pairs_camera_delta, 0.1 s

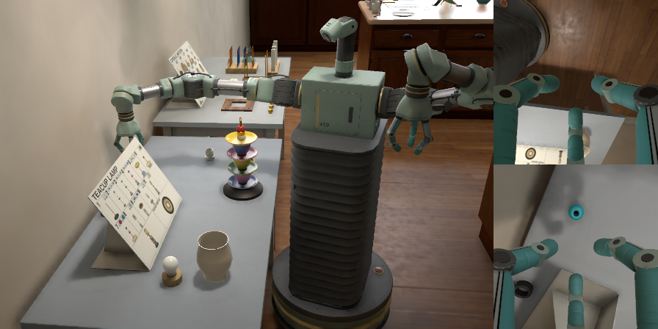R -460 -44 1897, 3 88 47, 99 2 -12, 46, tips 0 -31 146, 27 15 146, -27 16 146. L 448 -50 1304, 3 88 47, 54 38 -75, 41, tips 0 28 146, 25 -15 146, -25 -15 146. Base. Camera 1704, -3 -88 -47

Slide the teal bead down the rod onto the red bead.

R: position x=-6 y=+34 z=+36 rotation rx=-0.2 ry=+0.0 rz=+0.3 grip=-1 thumb thumb_x=+0 thumb_y=+0 thumb_z=+0 index index_x=+0 index_y=+0 index_z=+0 middle middle_x=+0 middle_y=+0 middle_z=+0 | L: position x=+0 y=+0 z=+0 grip=-1 thumb thumb_x=+0 thumb_y=+0 thumb_z=+0 index index_x=+0 index_y=+0 index_z=+0 middle middle_x=+0 middle_y=+0 middle_z=+0 | base forward=+0 left=+0 turn_left=+0.0
